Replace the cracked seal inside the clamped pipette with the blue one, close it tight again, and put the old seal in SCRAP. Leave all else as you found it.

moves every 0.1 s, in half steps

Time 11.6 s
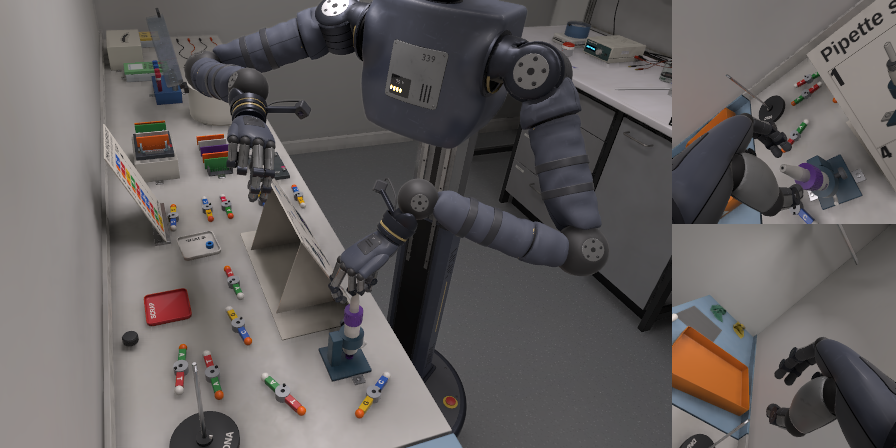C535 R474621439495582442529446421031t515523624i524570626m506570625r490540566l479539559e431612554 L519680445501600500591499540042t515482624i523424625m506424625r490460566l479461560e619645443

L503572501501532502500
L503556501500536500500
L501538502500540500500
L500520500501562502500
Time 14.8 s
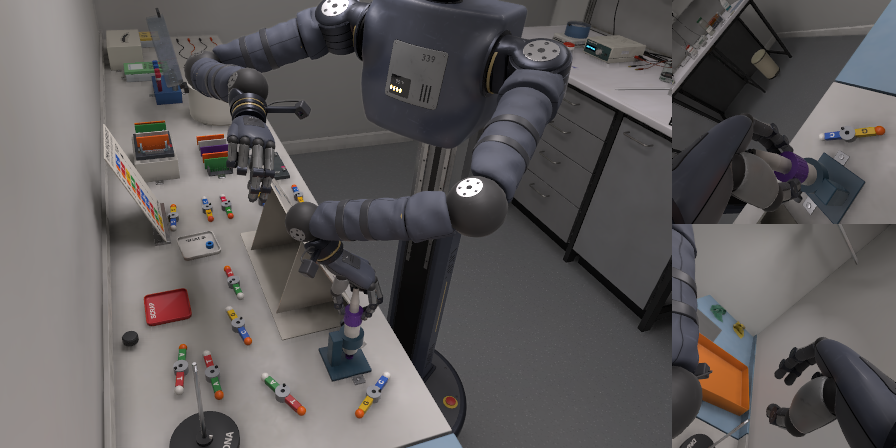C535 R473621439495582442529446421031t515523624i524570626m506570625r490540566l479539559e431612554 L519691445500600500400500506028t515474624i524431625m505431625r491460564l479461558e561613424

L502500499500472500500t505459481i497522493m499521491r500500497
L502500499500440500500r500500497l501499497e517510496
L504500499500410500500r500500497
L503502501500396500500r500500497l500500498
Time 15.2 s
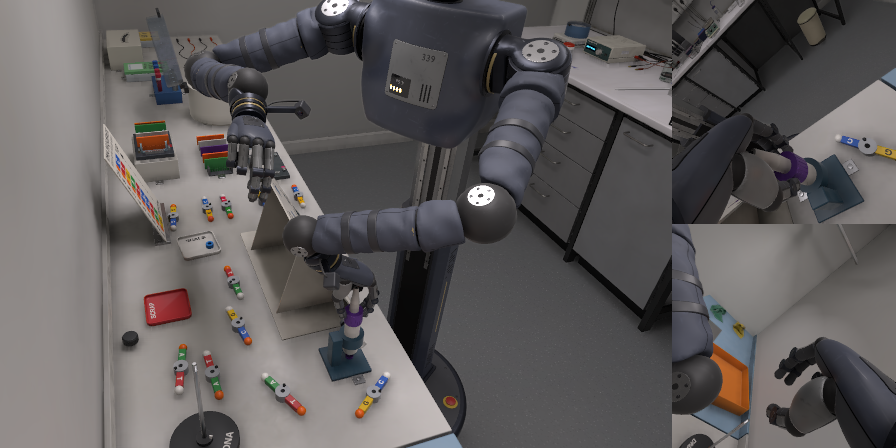C535 R473621439495582442529446421031t515523624i524570626m506570625r490540566l479539559e431612554 L519691445500600500410500457027t515474624i523431625m504432625r491460560l479460554e565616424

L503502501500392500500t505460482m501519492r499500497l500500498e561518483
L503502501500392500500t505461483i498521493r499499498l500500498
L501502502501392502500
L501502502501392502500t505463484i497520494m501518493r500499499l500499499e594514486
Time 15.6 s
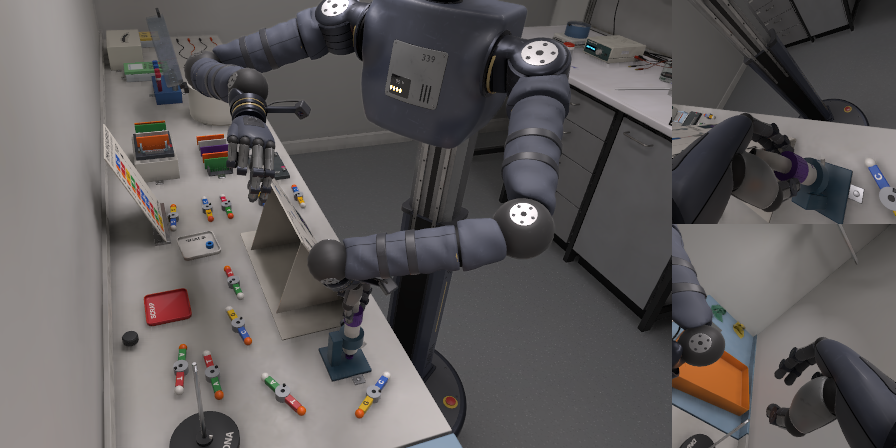C535 R473621439495582442529446421031t515523624i524570626m506570625r490540566l479539559e431612554 L519691445500600500468500405027t515474624i525431625m505431625r490460558l479460552e579620420

L501502502500392500500
L501502502500392500500
L501502502499392503500t505464485i497519494m500518493r500499499l500499499e603504499
L501502502499394503500m500517493
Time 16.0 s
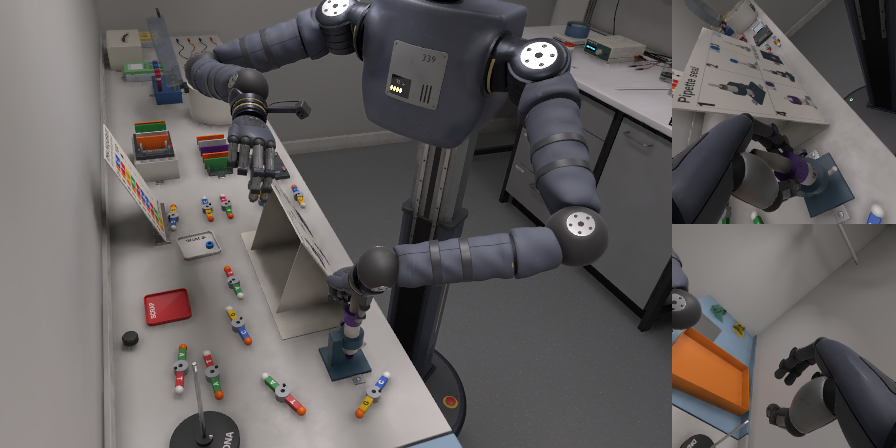C535 R474621439495582442529446421031t515523624i524570626m506570625r490540566l479539559e431612554 L520691445500600500546499411028t515474624i524431625m506431625r490459557l478459552e600621419

L501502502500396500500t505465486r500499499l500499499
L499502503500400500500r499498499e577520526
L498502504499406503500e572554551
L498502504499406503500e563580573
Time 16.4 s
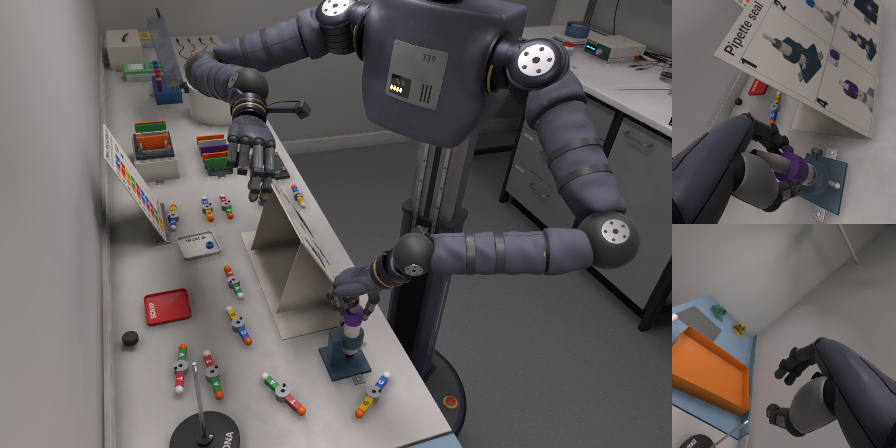C535 R474621439495582442529446421031t515523624i524570626m506570625r490540566l479539559e431612554 L520691445500600500593500464028t515474624i524432625m506431625r490457556l478458551e617626424

L499504503498404501500e544584581
L498504501498400501500
L498504501498394501500
L498502501500392500500
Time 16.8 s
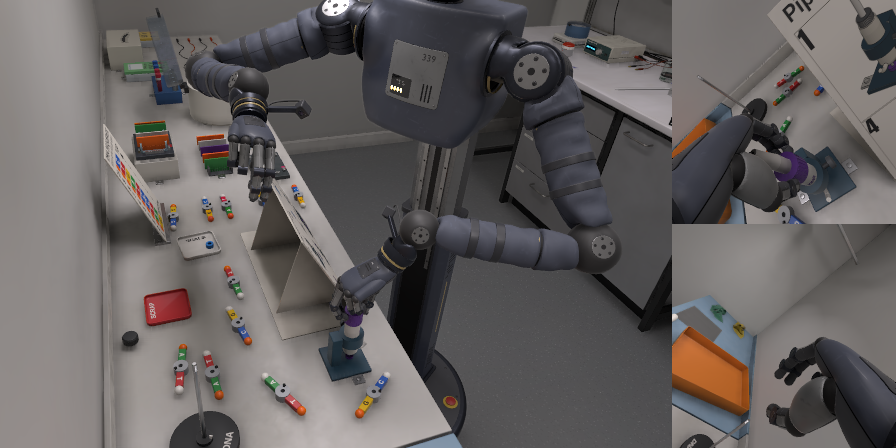C535 R474621439495582442529446421031t515523624i524570626m506570625r490540566l479539559e431612554 L520691445500600501593500538028t514474624i524432625m506431625r490457556l478458551e623643441

L497502499499390498500
L497504499497390499500
L497502499497390499500
L497502499499392498500e407548591
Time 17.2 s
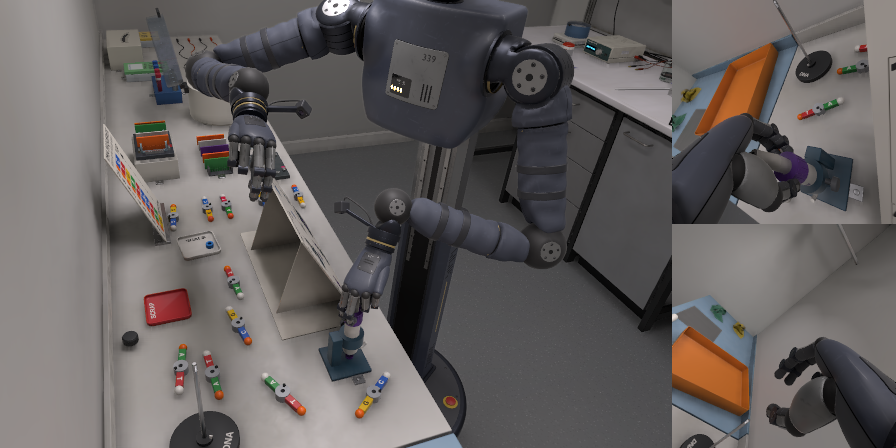C535 R474621439495582442529446421031t515523624i524570626m506570625r490540566l479539559e431612554 L520691445499600501537499593028t514474624i524432625m506431625r490457556l478458551e611659463

L499504498499392498500
L499504498499412498500
L499502498499452498500t506464485i498518494m499516494
hold
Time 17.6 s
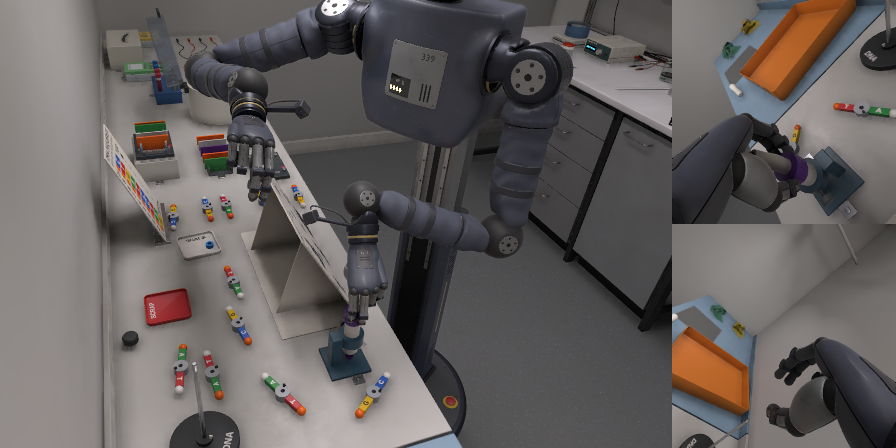C535 R473621439495582442529446421031t515523624i524570626m506570625r490540566l479539559e431612554 L519691445500600500487499599027t514474624i524432625m505431625r490457556l478458551e595663476

hold
hold
L502500499500500500500
hold
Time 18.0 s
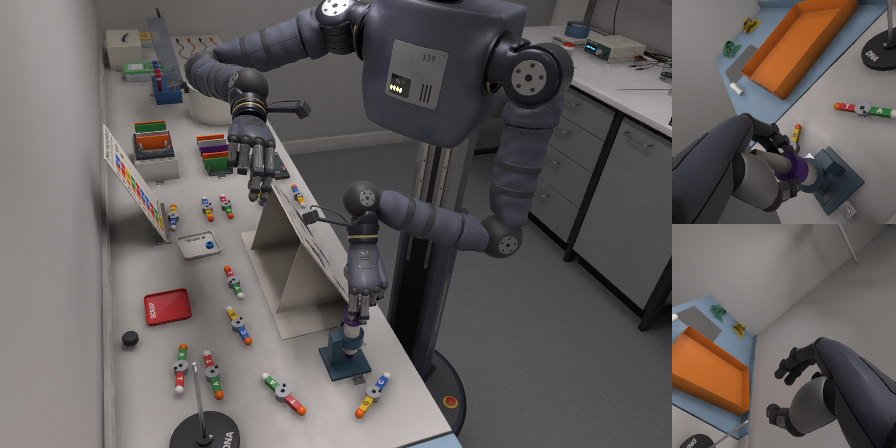C535 R473621439495582442529446421031t515523624i524570626m506570625r490540566l479539559e431612554 L520691445499600501487499599027t515474624i525432625m505432625r490457556l478458551e595664476

hold
hold
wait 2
Lt507464485i496519494
hold
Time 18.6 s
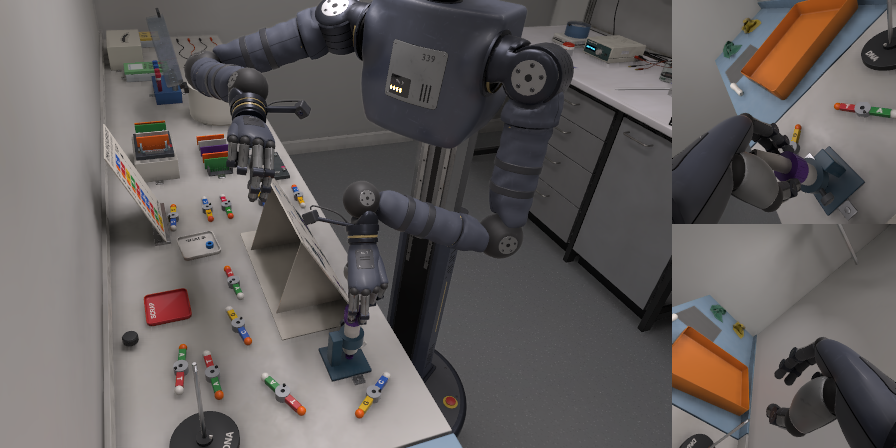C535 R473621439495582442529446421031t515523624i524570626m506570625r490540566l479539559e431612554 L520691445500600501487499599027t515474624i524432625m505432625r490457556l478458551e595664477

Lt505472490i497514496m501512496
L499502498500502500500t501490498i500505499m501504499
L499502498499506498500t498501500i501500500m500499500
L499502498499514498500t498502500i501498500m499498500
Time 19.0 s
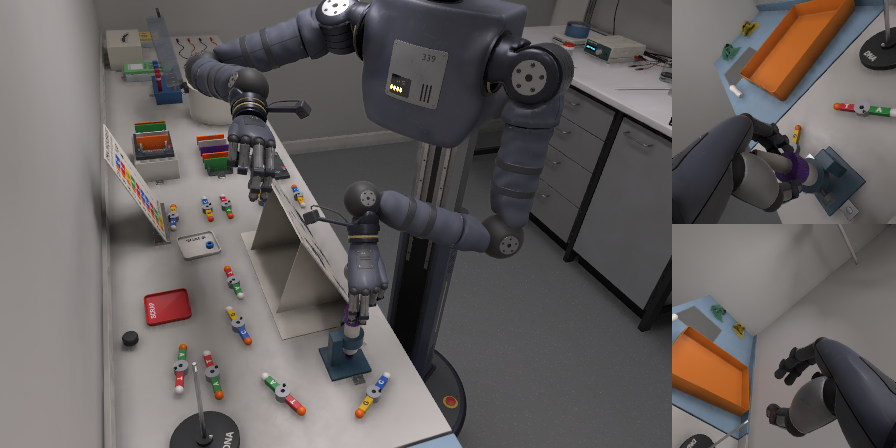C535 R474621439495582442529446421031t515523624i524570626m506570625r490540566l479539559e431612554 L520691445500600500490500600031t516477625i525430625m505431625r490457556l478458551e595663476

L497502499500528500500t499502500i500497500m499497500
L499502498500562500500t499503500i500496500m500496500
L502500499500594500500t500505499i500496500m501494500r500502504l500502504e588474427
L503500501501608502500i499498500m501497500r500501504l500501503
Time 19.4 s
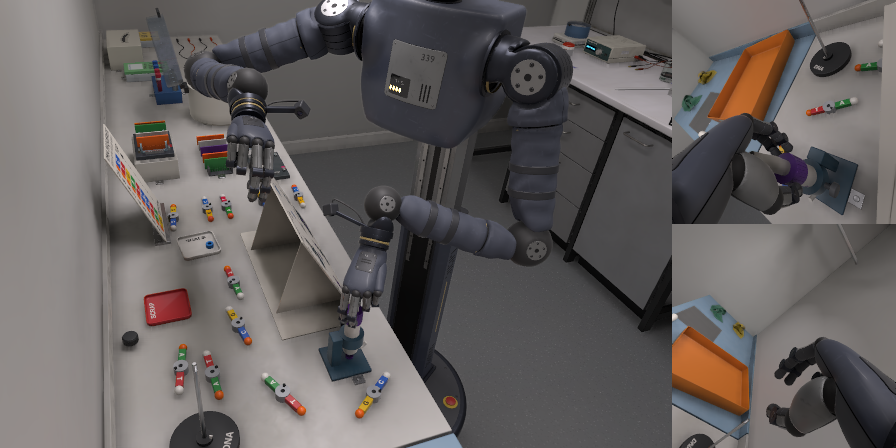C535 R473621439495582442529446421031t515523624i524570626m506570625r490540566l479539559e431612554 L519691445501600500541500591040t515481624i525426625m505425625r490458558l478459553e606661467

L503500501501610502500t500501500m501500500r500502507l501502506
L500498500501612502500l501500503e573428396
L498498501501612502500r500500504l500500503
L500498500503608501500t500499500r500500502l500500502
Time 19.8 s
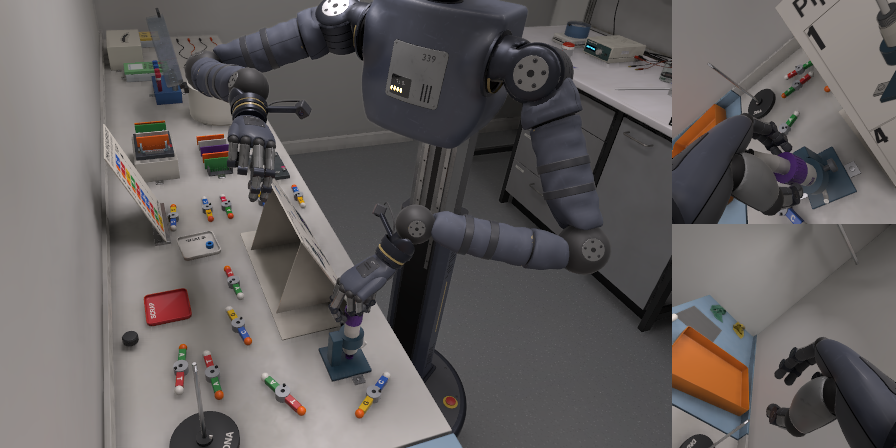C535 R474621439495582442529446421031t515523624i524570626m506570625r490540566l479539559e431612554 L520691445501600499595499532040t515481624i524426625m506426625r490459563l478460557e622647446

L500500500503606501500t500499500r500500502
L501498497501600502500
L499496498502596503500r500500502l501500501e468424423
L499498498503594501500e449424426
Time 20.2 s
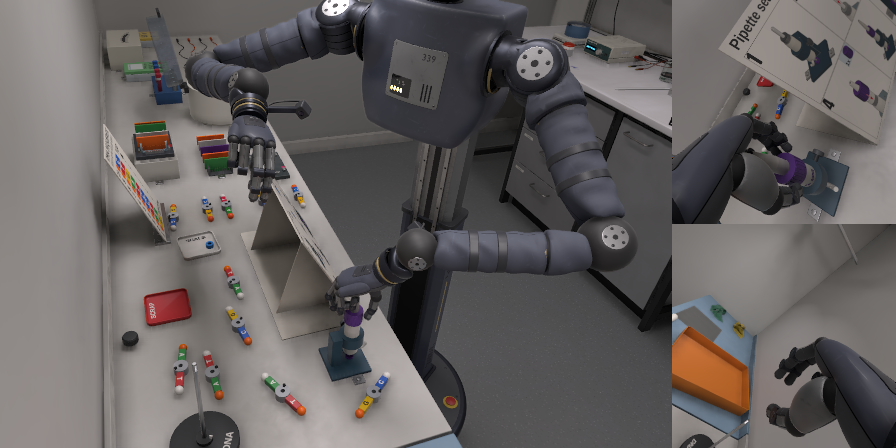C535 R474621439495582442529446421031t515523624i524570626m506570625r490540566l479539559e431612554 L520691445500600499591500459039t515480624i524426625m506426625r490459566l478460559e619631428

L498498497502592499500e438440443
L498498497503592501500l500501501
L497498499503600501500
L499498503501608502500
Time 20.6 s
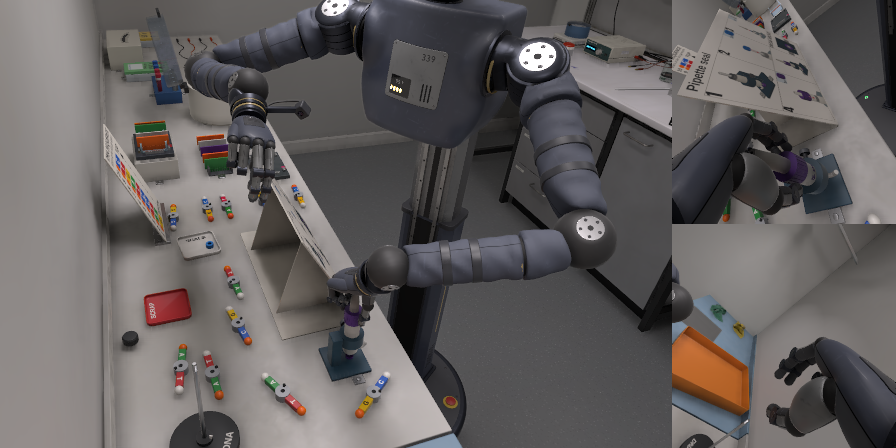C535 R474621439495582442529446421031t515523624i524570626m506570625r490540566l479539559e431612554 L520691445500600500542500409039t515480624i524426625m506426625r490459566l478461560e605623420

L499498503500612500500
L498500501499612498500e393488499
L497498499499612498500
L499498498500610500500e399474507
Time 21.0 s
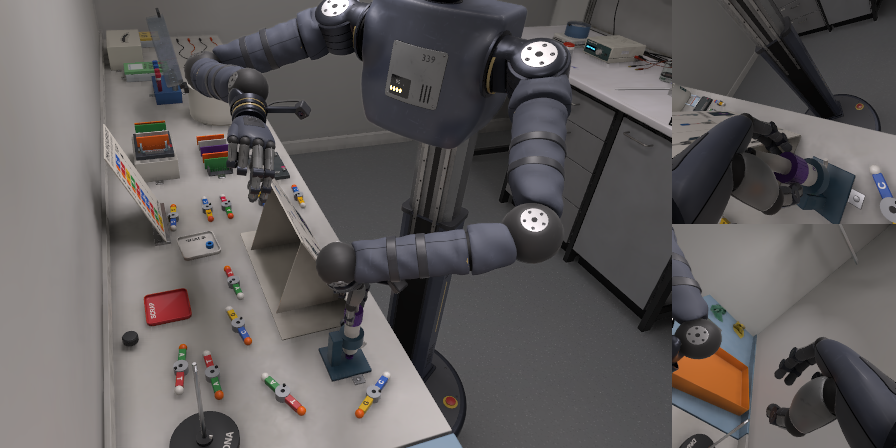C535 R473621439495582443529446421031t515523624i524570626m506570625r490540566l479539559e431612554 L519691445499600500461500408039t515480624i524426625m506426625r490459566l478461560e583622420

L500500500499610498500
L502500499499610498500
L500500500499612498500e432480517
L500500500498612501500
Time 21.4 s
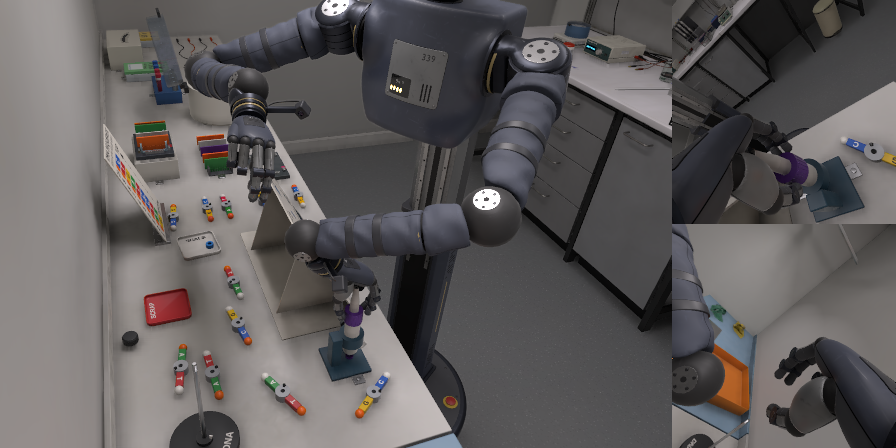C535 R474621439495582443529446421031t515523624i524570626m506570625r490540566l479539559e431612554 L519691445500600500406500466039t515480624i524426625m506426625r490459566l478461560e567617423

L500500500498610501500
L500498500499600498500e466472506
L500498500499560498500
L500500500500520500500
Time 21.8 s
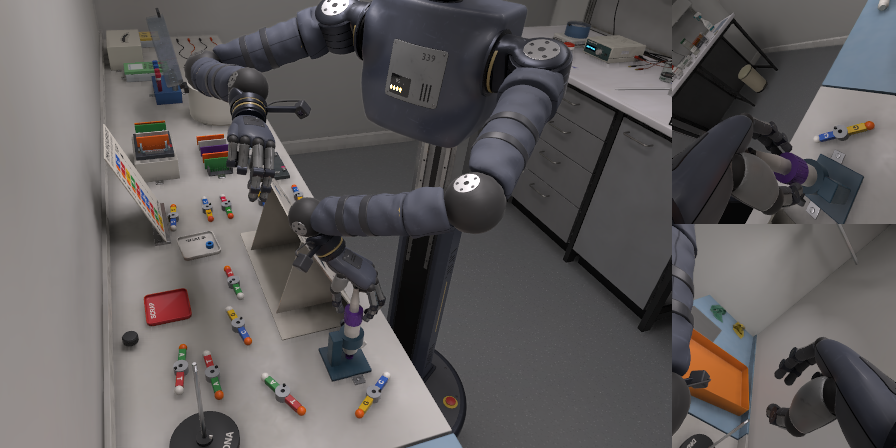C535 R473621439495582442529446421031t515523624i524570626m506570625r490540566l479539559e431612554 L519691445500600500403500523039t515480624i524426625m506426625r490459566l478461560e560612424

hold
hold
L500500500500496500500t500495500i500505500m500505500
L500500500500494500500t500492500i500509500m500508500
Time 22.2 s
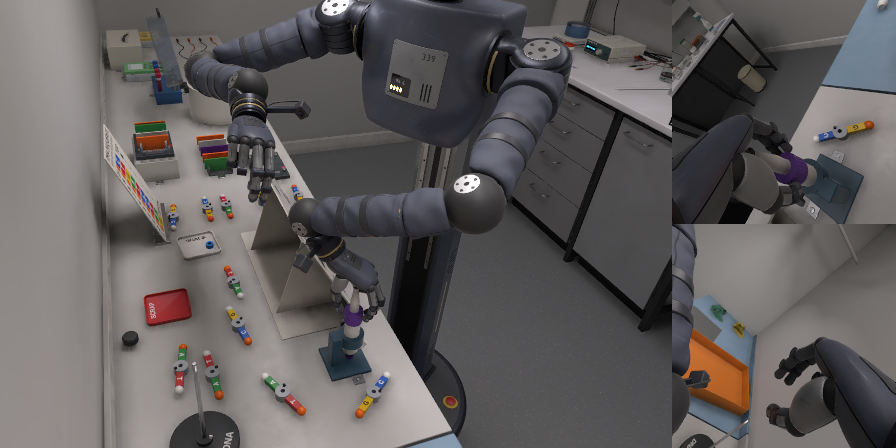C535 R473621439495582442529446421031t515523624i524570626m506570625r490540566l479539559e431612554 L519691445500600500402500522035t515478624i524428625m506429625r490459566l478461560e560612425

L500500500500486500500t501489498i500505499m500504499r500500499l501500499
L500500500500472500500t502475492i499511497m500510496r500500497l501500497
L500500500500438500500t505461484i498517494m500517492
L501500502500406500500t505460482i497520493m500519492r500500497
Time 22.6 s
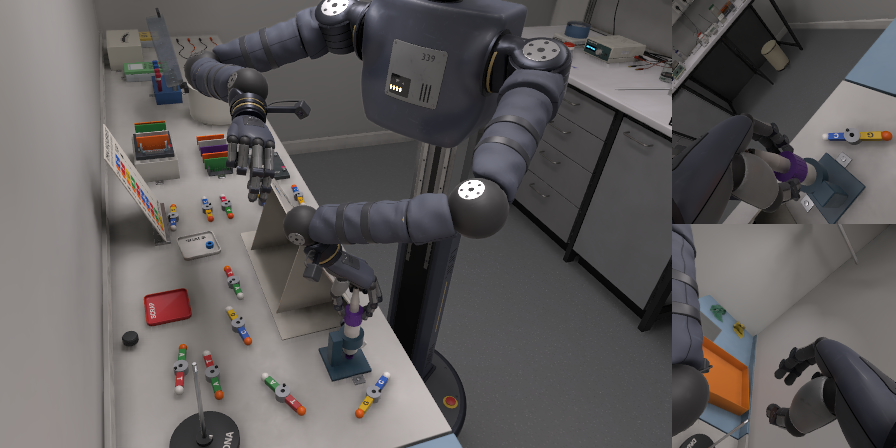C535 R473621439495582442529446421031t515523624i524570626m506570625r490540566l479539559e431612554 L519691445500600500401500488028t515474624i525431625m506431625r490460564l479461557e561614425

L503498501500392500500t505460482i497521493m499521492r500500497l501499497e543520488
L503498501500390500500i496522493
L503498501500390500500r500500497
L501500502500390500500i497521493r500500497l500500498e579516481
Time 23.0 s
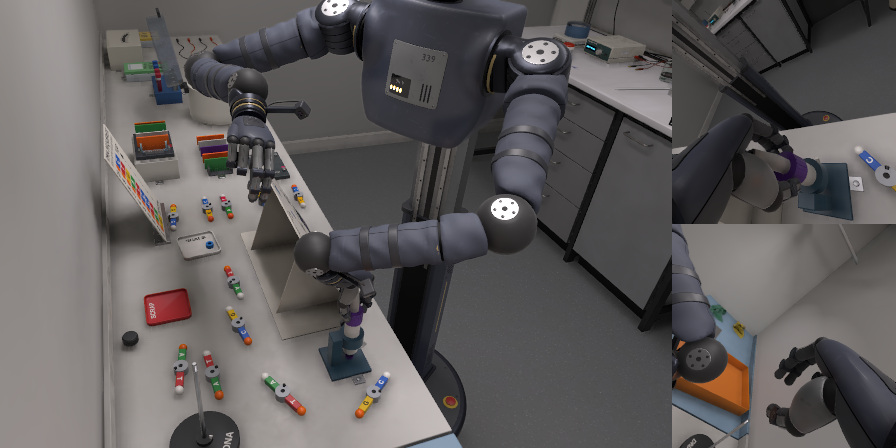C535 R473621439495582442529446421031t515523624i524570626m506570625r490540566l479539559e431612554 L519691445501600500441500419027t515474624i523431625m505432625r490460561l479460555e573619422

L501500502500390500500
L501500502499390503500t504461482m501519492r500499497l500500498
L501500502499390503500
L501500502500390500500t504462484i497519494m500518493r500499498l500499498e602502497
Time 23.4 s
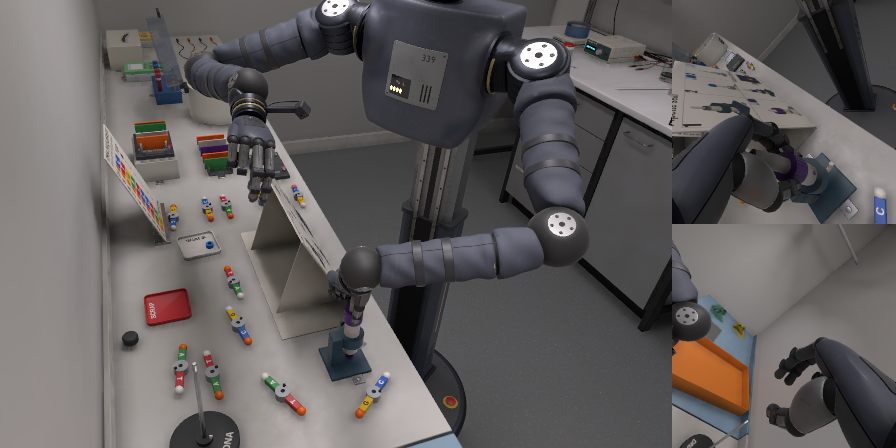C535 R474621439495582442529446421031t515523624i524570626m506570625r490540566l479539559e431612554 L520691445500600500520500402027t515474624i525432625m506431625r490459558l479460552e593622419

L501500502500390500500
L500500500500392500500t504464484r500499499l500499499
L498502501500398500500t504464485i497518494m500517493l500499499
L499502503500404500500t503465486r500499499e567530532
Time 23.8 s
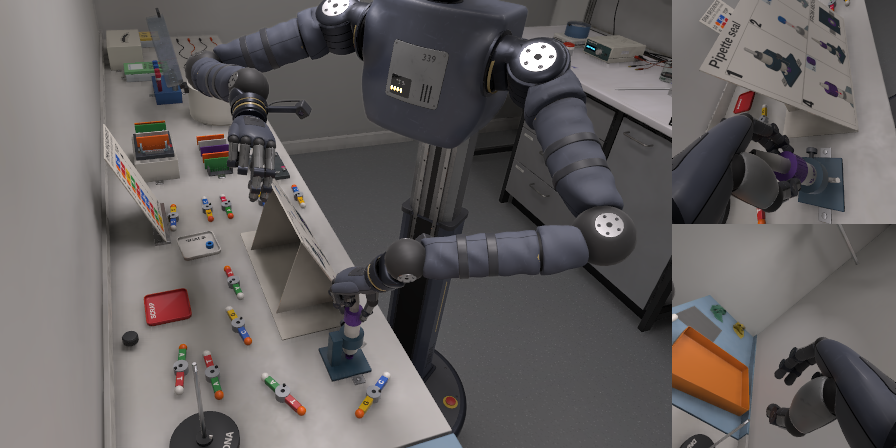C535 R474621439495582442529446421031t515523624i524570626m506570625r490540566l479539559e431612554 L520691445501600500583499444027t516474624i524431625m506432625r490458556l478459551e612621420

L498500504501408502500r499499499e565568562
L497500502500406500500e552592586
L498502501499402498500
L498502501497394499500
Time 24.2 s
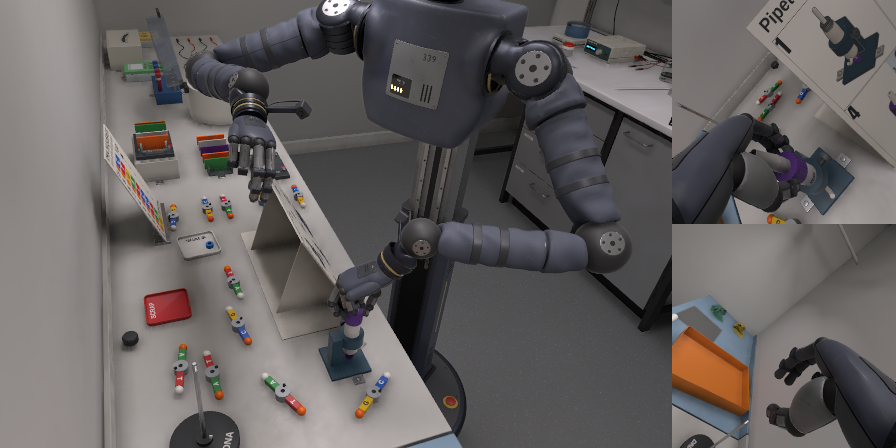C535 R474621439495582443529446421031t515523624i524570626m506570625r490540566l479539559e431612554 L520691445500600501599500512027t515474624i524432625m506432625r489457556l478459551e623637435

L497502499497390499500
L497502499500388500500
L499502498500388500500
L499502498499386498500
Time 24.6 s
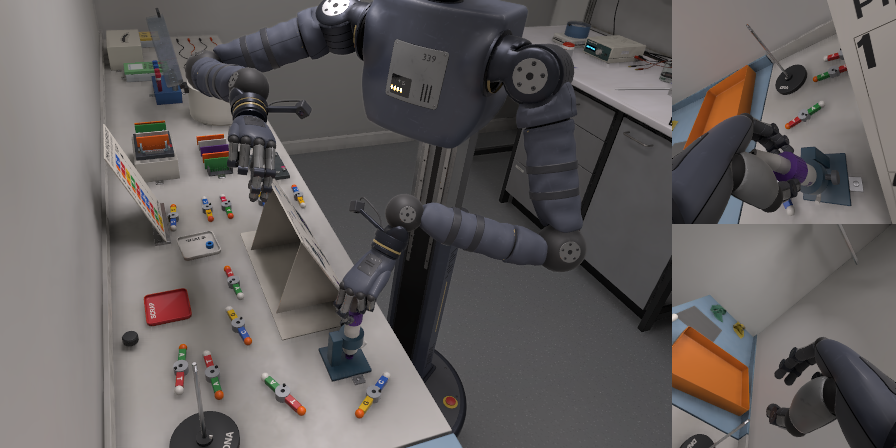C535 R474621439495582442529446421031t515523624i524570626m506570625r490540566l479539559e431612554 L520691445499600501559500581027t515474624i524432625m506432625r489457556l478459551e617654456

L499502498498386497500
L499502498499388496500
L499502498501406497500e404522566
L500500500501448497500
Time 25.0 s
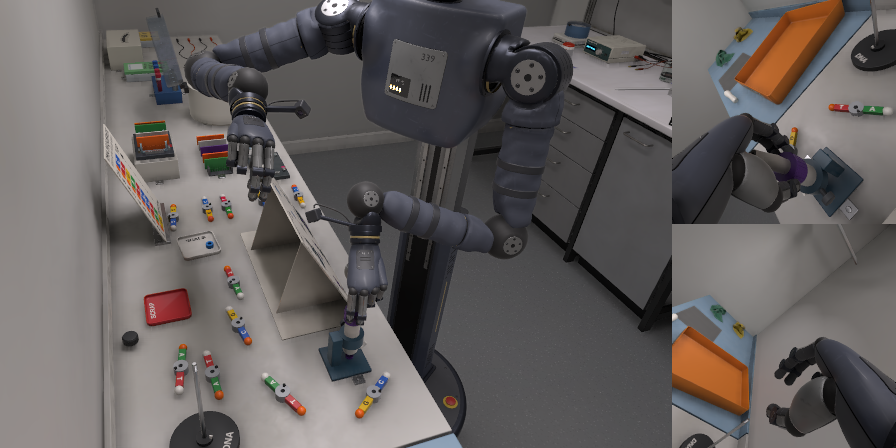C535 R473621439495582442529446421031t515523624i524570626m506570625r490540566l479539559e431612554 L519691445499600500490500600027t514474624i524432625m506432625r489457556l478459551e597663475

Lt505464485i497517495
hold
hold
L500500500500500500500
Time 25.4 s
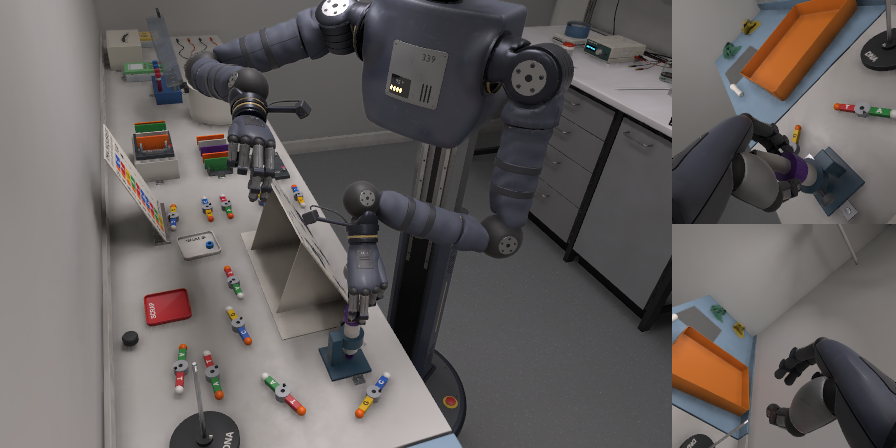C535 R474621439495582442529446421031t515523624i524570626m506570625r490540566l479539559e431612554 L519691445499600500488500599028t515474624i524432625m506432625r489457556l478459551e595664476

hold
hold
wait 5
L500500500500502500500t503471490i498514496m500514495
L499500498500504500500t501488497i499506498m500505498
